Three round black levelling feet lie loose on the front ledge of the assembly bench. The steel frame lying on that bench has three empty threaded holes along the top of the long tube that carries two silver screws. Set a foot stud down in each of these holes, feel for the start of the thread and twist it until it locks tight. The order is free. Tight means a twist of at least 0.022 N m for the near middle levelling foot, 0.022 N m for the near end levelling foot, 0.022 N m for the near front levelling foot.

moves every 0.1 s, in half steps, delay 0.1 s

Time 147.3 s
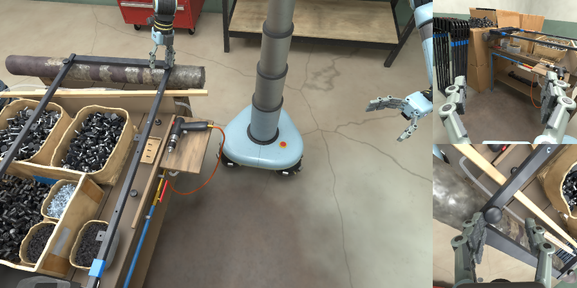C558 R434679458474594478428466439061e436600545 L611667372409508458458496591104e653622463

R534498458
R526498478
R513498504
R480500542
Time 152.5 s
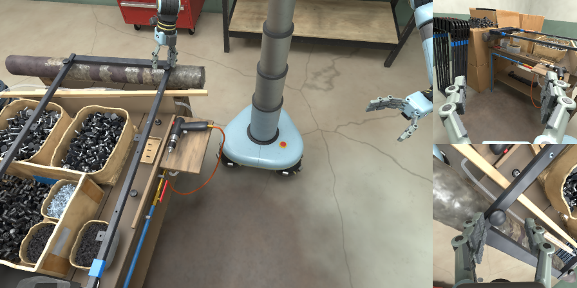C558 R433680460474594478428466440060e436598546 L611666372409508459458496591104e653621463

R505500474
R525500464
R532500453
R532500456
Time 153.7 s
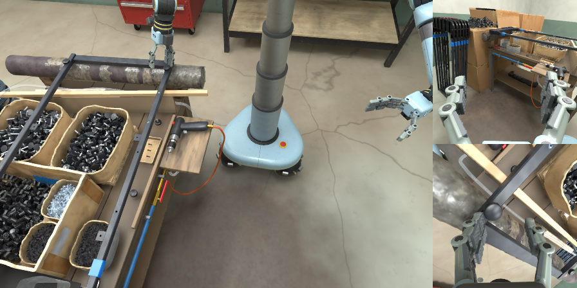C558 R433680459474594478428466439061e436598546 L611666372409508458458496591104e653622463

R532498456
R534498455
R527500476
R513498504
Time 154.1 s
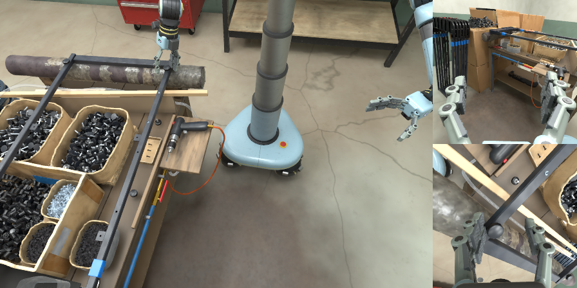C558 R439680452474594478428466440060e448611543 L611666372409508458458496591104e653622463

R480500542
R454500561
R456500541
R476500505
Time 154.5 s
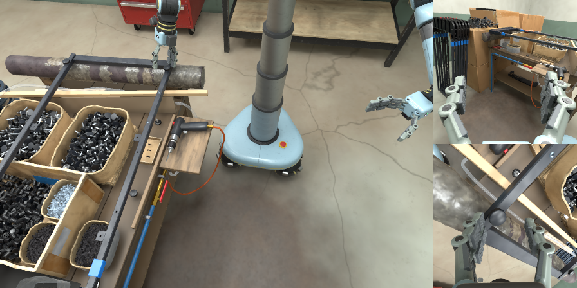C558 R434680460474594478428466440060e440603546 L611666372409508459458496591104e653622463

R503500476
R524500462
R532500453
R532500456
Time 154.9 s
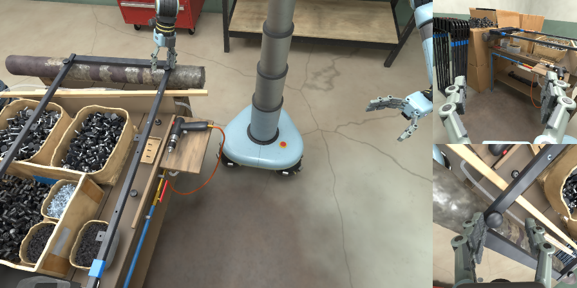C558 R436680455474594478428466439060e440604545 L612666372409508458458496591104e653622463

R526498478
R513498504
R480500542
R454500561
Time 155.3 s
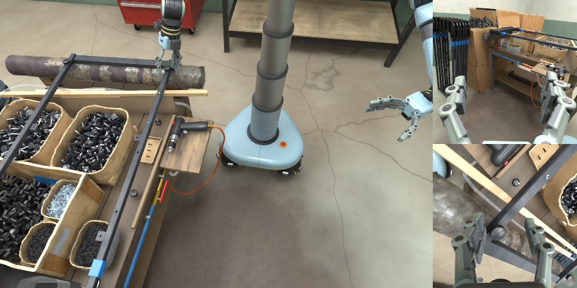C558 R440680453474594478428466440060e450613543 L612667372409508458458496591104e653622463

R464500545
R487500518
hold
hold
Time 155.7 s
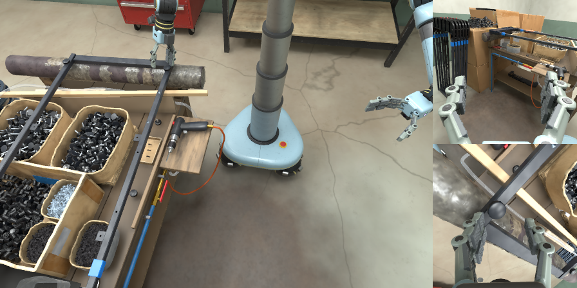C558 R434680460474594478428466440060e436598547 L611666372409508458458496591104e653622463

R494500495
R491500486
R503500473
R523500464
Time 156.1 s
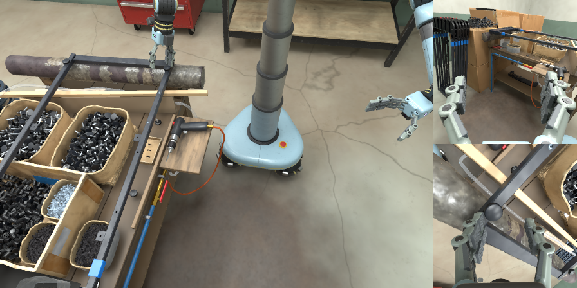C558 R433680459474594478428466440061e436599546 L611666372409508458458496591104e653622463

R534500455
R534500458
R526500478
R510500507
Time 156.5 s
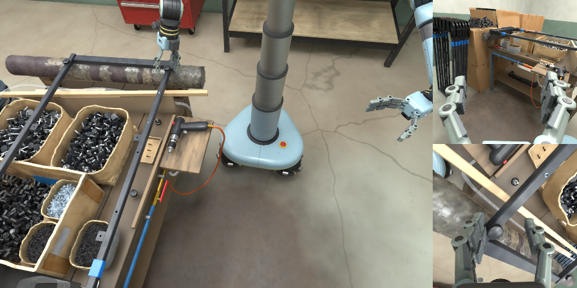C558 R440680451474594478428466439060e451614542 L612667372409508458458496591104e653622463

R480500542
R454500561
R456500541
R476500505
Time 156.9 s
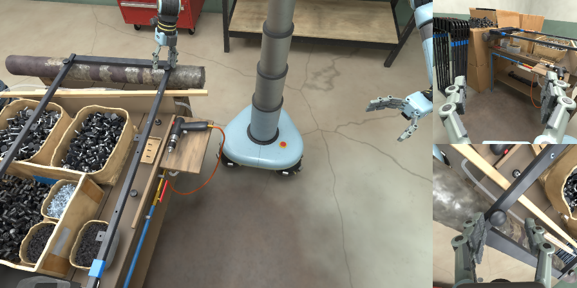C558 R434680460474594478428466440060e437600546 L611666372409508459458496591104e653621463

R502500477
R523500464
R532500456
R535500456
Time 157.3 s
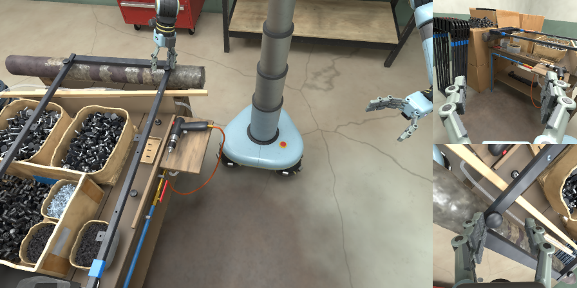C558 R437680455474594479428466439060e444608544 L611666372409508458458496591104e653622463

R529500475
R513500504
R482500540
R456500560
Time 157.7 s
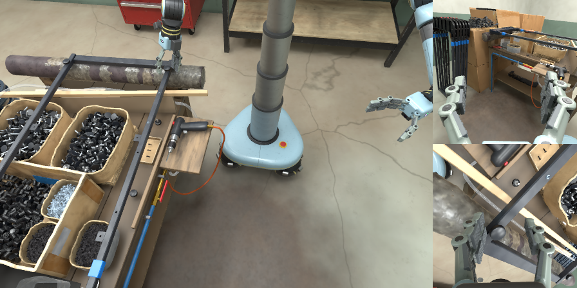C558 R439680454473594478428466440060e447610545 L612667372409508458458496591104e653622463

R456500541
R475502507
R502502477
R521502462
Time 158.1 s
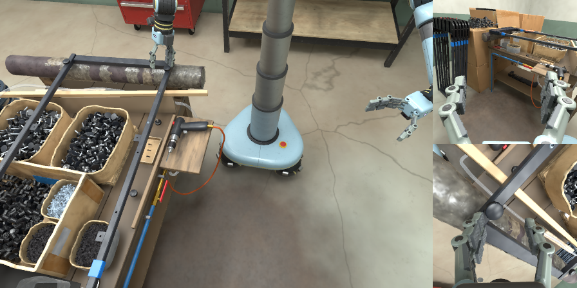C558 R434680458474594478428466439060e437601546 L611666372409508458458496591104e653622463

R534502455
R535502456
R530500473
R514500502
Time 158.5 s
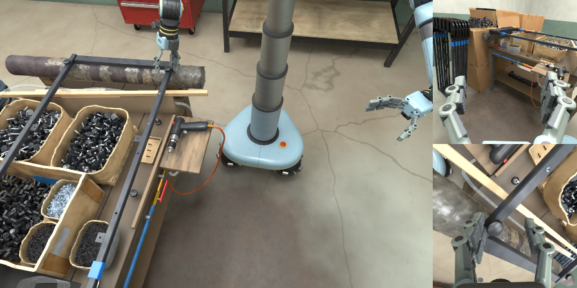C558 R439680451474594479428466439060e448612543 L611666372409508458458496591104e653622463

R482500540
R454500561
R461502548
hold
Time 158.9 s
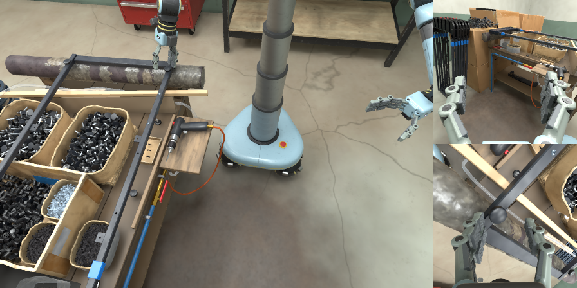C558 R435680459474594478428466440060e441604546 L611666372409508459458496591104e653622463

hold
hold
R495500490
R495500479
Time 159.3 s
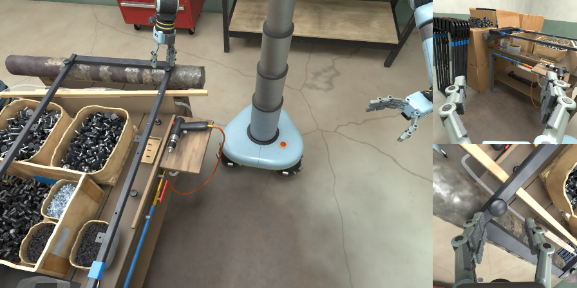C558 R434680460474594478428466440060e437599547 L611667372409508459458496591104e653622463

R507500466
R525500461
R535500453
R535500456
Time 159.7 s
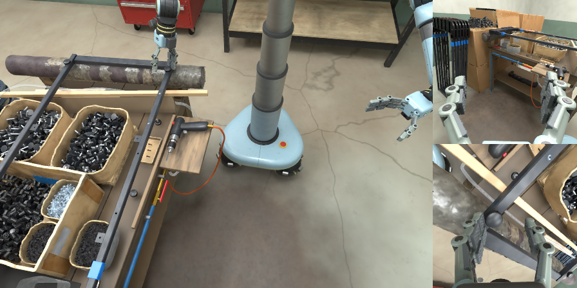C558 R438680453474594479428466439060e446610543 L611666372409508458458496591104e653622463

R527500476
R512500505
R480500542
R454500561
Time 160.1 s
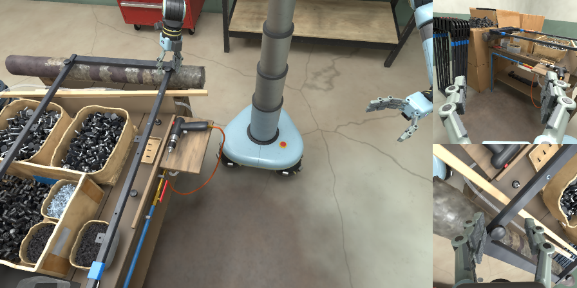C558 R441680452474594478428466440060e453615542 L612667372409508458458496591104e653621463

R456500541
R475502507
R502502477
R521502462
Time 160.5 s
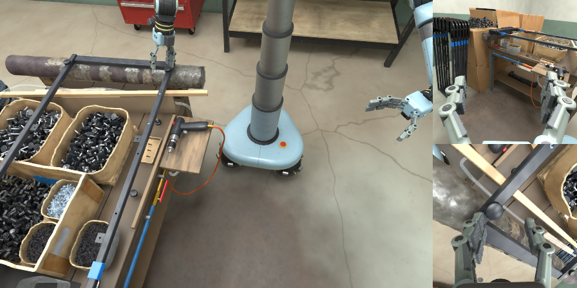C558 R434680458474594478428466439060e438601546 L611666372409508458458496591104e653622463

R534502455
R535502456
R530500473
R513500504
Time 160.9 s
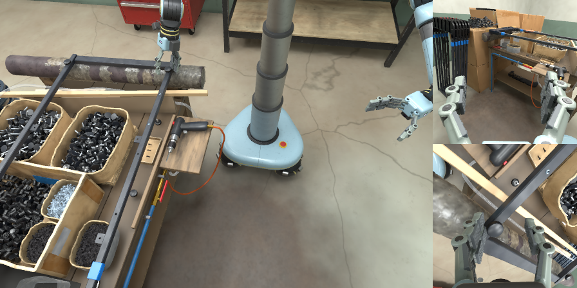C558 R441680450474594479428466439060e453615541 L611667372409508458458496591104e653622463

R482500543
R456500563
R461502548
hold
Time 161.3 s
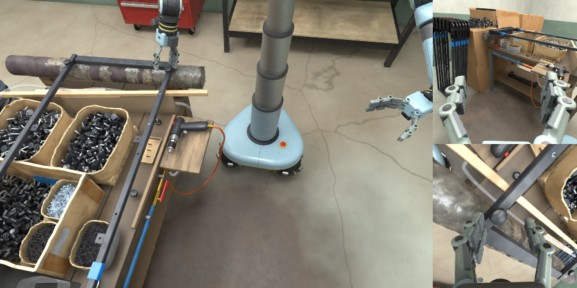C558 R436680458473594478428466440060e443606546 L611666372409508459458496591104e653622463

hold
hold
R507504495501518496492
R514506491504536490500
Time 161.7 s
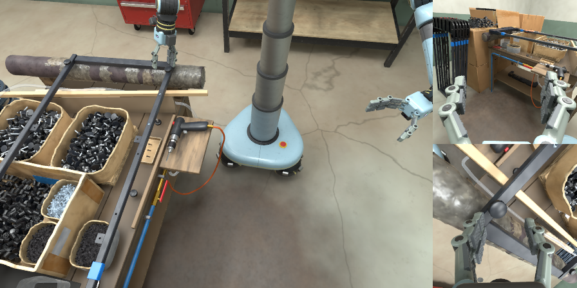C558 R435680459474594480425467442059e440602546 L611666372409508458458496591104e653622463

R519506485505546488500
R519506485505546488500
R518506487505546488500
R517506488504544490490
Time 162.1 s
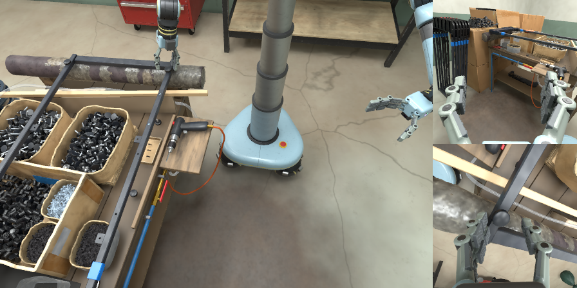C558 R439681457477597490410475465051e446611542 L612667372409508458458496591104e653622463

R512508492503528494500
R506506497501510499475
hold
R500500500500500500500
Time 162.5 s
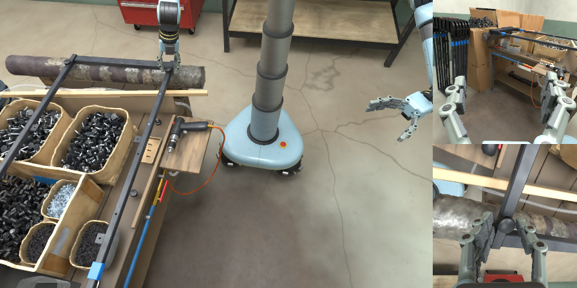C558 R440682456479598496404479480031e450616537 L612667372409508458458496591104e653621463

R501502501
hold
hold
R503504503499502501500
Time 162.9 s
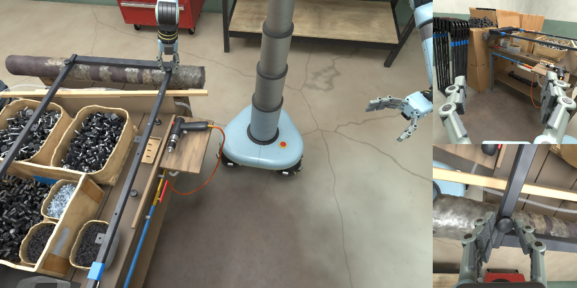C558 R440682455480598497404480481028e449616537 L611667372409508458458496591104e653622463

R503504503497518503500
R503504503497534503490
R503504500499546501500
R503504500500550500500
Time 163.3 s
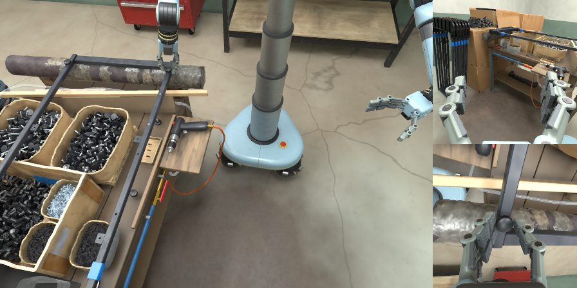C558 R440682456479598499402479494028e451617536 L611666372409508458458496591104e653622463

R504504498499552501500
R503502497499552501500
R503502497497552500500
R501502499497550500500
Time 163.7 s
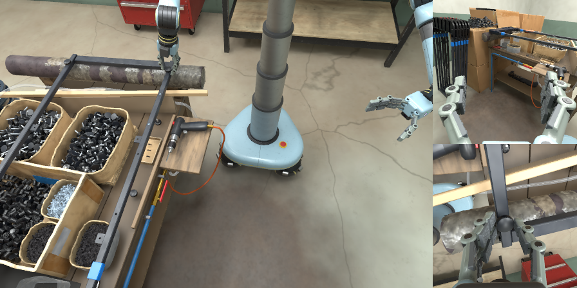C558 R440682456480598507406479526028e453621532 L611666372409508458458496591104e653622463

R503500500497534500500
R500502503
hold
hold
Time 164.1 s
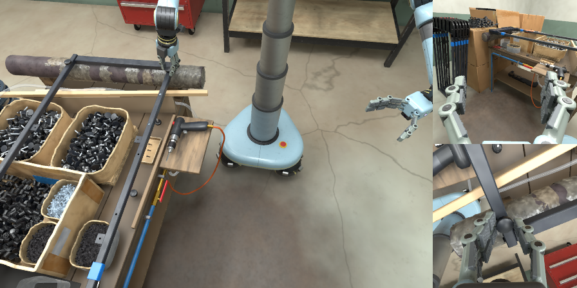C558 R440682455481598507411480542028e453621531 L611666372409508458458496591104e653622463

R500502503504508501514
hold
hold
hold
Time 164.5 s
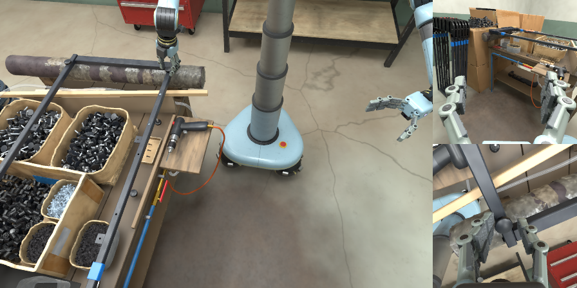C558 R440683455481598509413479544040e454622530 L611666372409508458458496591104e653622463

R501496501
R500488500
R499476499500500500495
R497460494
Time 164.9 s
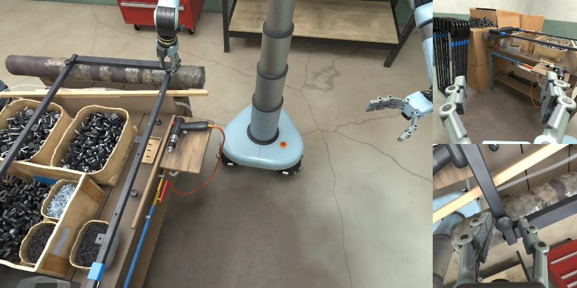C558 R441681455481598509413479544042e453622530 L611667372409508458458496591104e653622463

R491450492501494499500
R485458481505464491500
R478474471511432483500
R470490462513412480500
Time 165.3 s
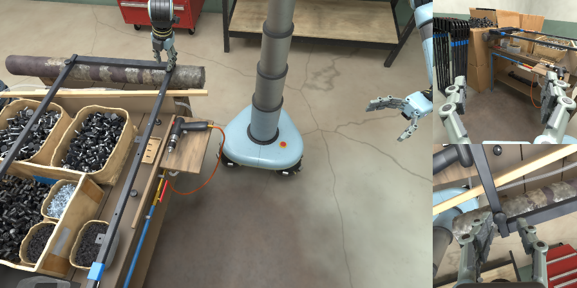C558 R438672452484598509404483521037e443617527 L611666372409508458458496591104e653622463

R467496456510406477500
R466500455508406477500
R464500453503406479500
R464500453499406480500
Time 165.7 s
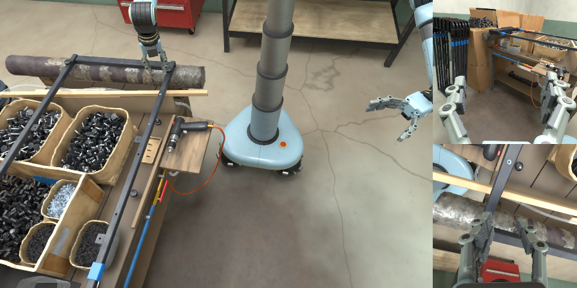C558 R432672444493599508407497464037e438615520 L611667372409508458458496591104e653622463

R464500453495404479500
R464500453492404479500
R467504453489408482500
R472514460488420486500
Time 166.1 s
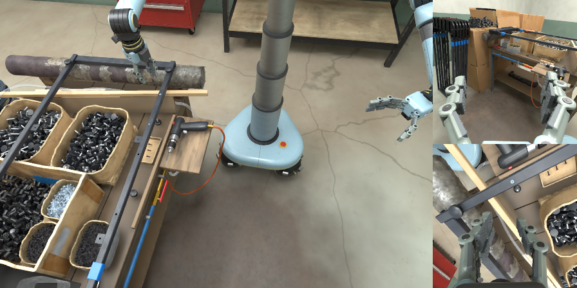C558 R423672433505600504458505410037e433613509 L611666372409508458458496591104e653622463

R479530470488438489500
R488552483493466493500
R495570493496488499500
R500580500499498501500
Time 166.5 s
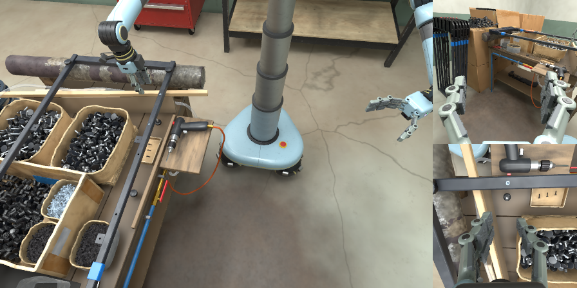C558 R420680428510599501485502401037e435615505 L611667372409508458458496591104e653621463

R501576501
R501548501
R501518501
hold
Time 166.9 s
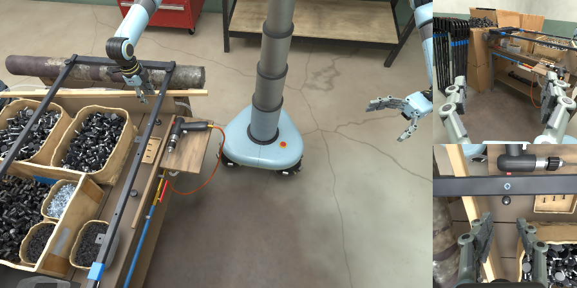C558 R420692428510600500486502401037e441620502 L611667372409508458458496591104e653622463

hold
hold
L500500500
R499508501e500508500 L500508500e500508500
R499522501e500524500 L500522500e500524500
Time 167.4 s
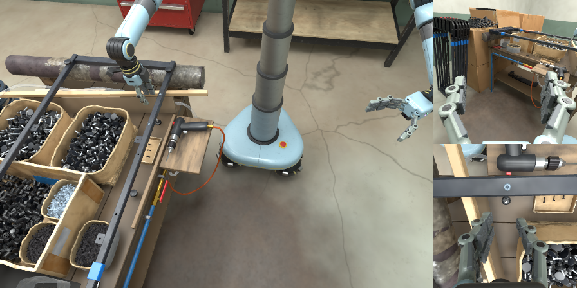C558 R420692428509600500486502401037e441621502 L611667372409508458458496591104e653622463

R500540500e500540500 L500538500e500538500
R500550500e504548498 L500550500e497546497
R500556500e506548497 L500556500e493548493
R500550500e503546500 L500550500e496546496
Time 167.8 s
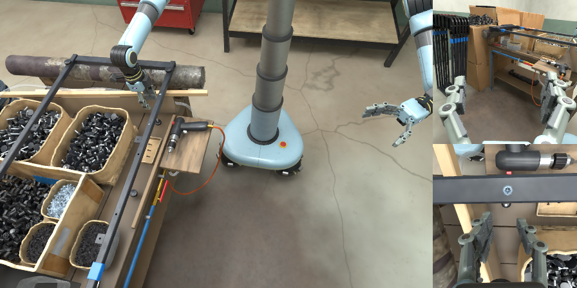C558 R420703428509600500486502401037e442630501 L611677372409508459458496591104e652631462

R500544500e500544500 L500544500e500544500
R500542500e499544501 L500542500e501544501
R499544501e499544501 L500544500e501544501
R500542500e499544501 L500542500e501544501
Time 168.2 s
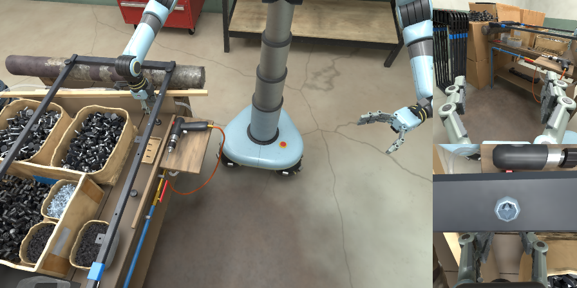C558 R420712428509600500485502401037e442639501 L611687372409508458458496591104e652640462

R500536500e497542503 L500536500e504542504
R500526500e493536505 L500526500e509536508
hold
hold
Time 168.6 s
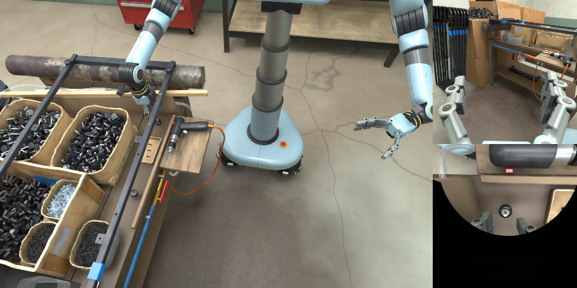C558 R420718428509600500485502401037e441646502 L611692372409508458458496591104e653647463

hold
hold
hold
R506524500
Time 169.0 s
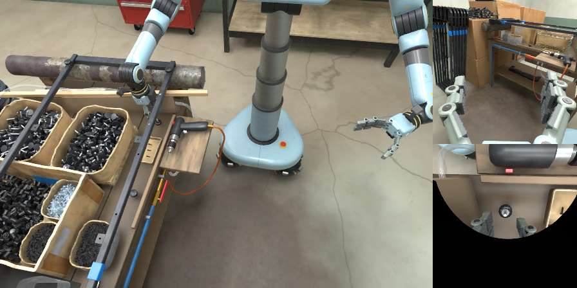C558 R420718428509600500485502401037e441646502 L611692372409508458458496591104e653647463

R508544500
R507548501
R503536500
R500530500
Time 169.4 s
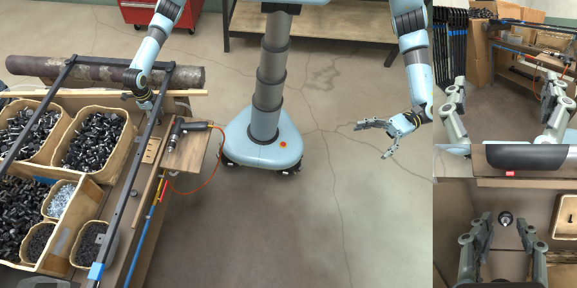C558 R421726428509600500486502401037e445649499 L611692372409508458458496591104e653647463

R500528500
R500522500
R500514500
R500506500
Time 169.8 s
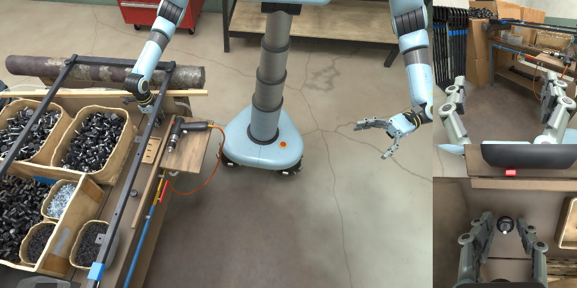C558 R421731428509600500485502401037e446649498 L611692372409508458458496591104e653647463

hold
hold
R501502501501500501490
R501502501501500501490
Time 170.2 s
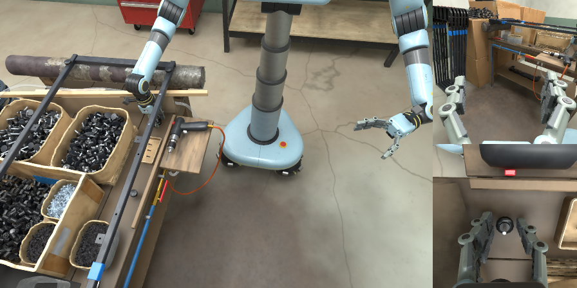C558 R421731428509600500485501401037e447650497 L611692372409508458458496591104e653647463

R501502501500500500481
R500502503
hold
hold
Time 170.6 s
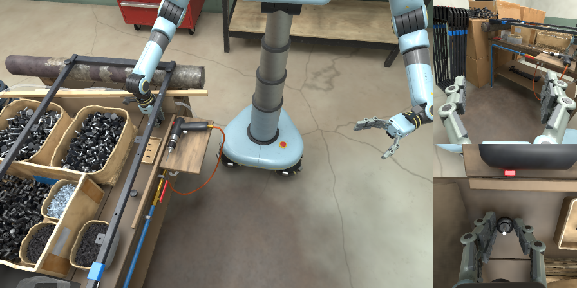C558 R421731428508600500486501401028e447650497 L611692372409508458458496591104e653647463

hold
hold
hold
L498498493499496501500
L495494479497490503500
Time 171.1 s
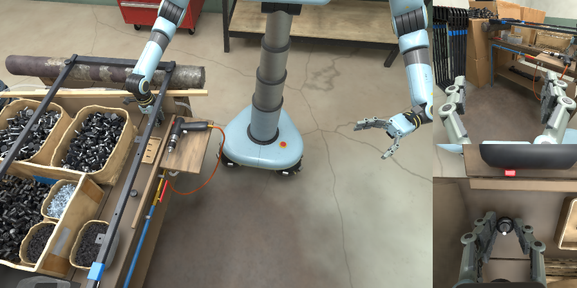C558 R421731428508600500486502401027e447650497 L611692371410507458457496590104e653647463

L491488462493484505500
L489484447492478506500
L489480433492470509500
L488476421492464512500
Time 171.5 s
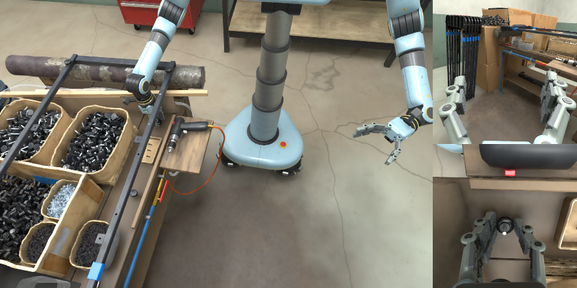C558 R421731428508600500486502401027e447650497 L609689361417501444444499583104e649649461

L489474411493458513500
L493476404495452514500
L496478401499448516500
L496484401506446517500
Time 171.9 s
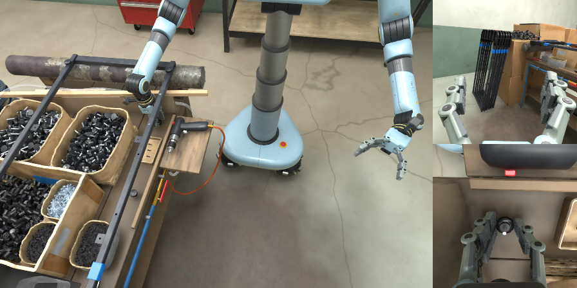C558 R421731428508600500486502401027e447650497 L608684342439491421421494562104e639653457

L493492404515446519500
L487506411522448520500
L474518422532452521500
L456530432541458524500
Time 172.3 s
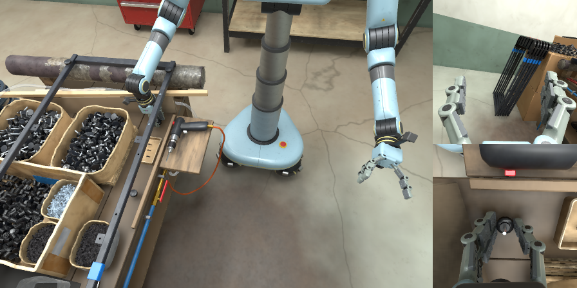C558 R421731428508600500486502401027e447650497 L605685323472497404407476528104e625655451

L431540448549468526500
L405544461556480527500
L383542474561490532500
L370530481562498536500
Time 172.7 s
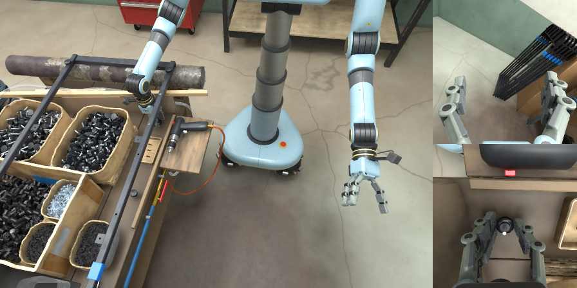C558 R421731428508600500486502401027e447650497 L591692314486525404410456502104e612655445

L369518488565504541500
L381502491567504543500
L394484497570504543500
L400468508570502540500
